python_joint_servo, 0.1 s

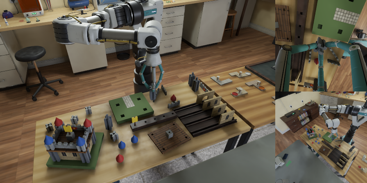R joints 112 60 -105 114 -82 86 79, 439 -222 137, 0 1 -100, -90 45 0, 26, tips 0 -17 198, 18 9 199, -18 9 199. Torso joints 278. Base. Camera 1082 -665 720, -69 38 -61, 51 86 -4
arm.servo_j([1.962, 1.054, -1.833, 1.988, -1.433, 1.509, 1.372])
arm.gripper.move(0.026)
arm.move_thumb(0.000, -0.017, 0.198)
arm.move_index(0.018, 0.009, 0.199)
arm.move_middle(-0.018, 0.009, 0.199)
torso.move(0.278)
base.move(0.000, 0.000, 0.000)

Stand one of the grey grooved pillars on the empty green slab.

arm.servo_j([1.966, 1.216, -1.825, 1.977, -1.462, 1.564, 1.091])
arm.gripper.move(0.011)
arm.move_thumb(0.000, -0.010, 0.196)
arm.move_index(0.006, 0.003, 0.195)
arm.move_middle(-0.005, 0.003, 0.195)
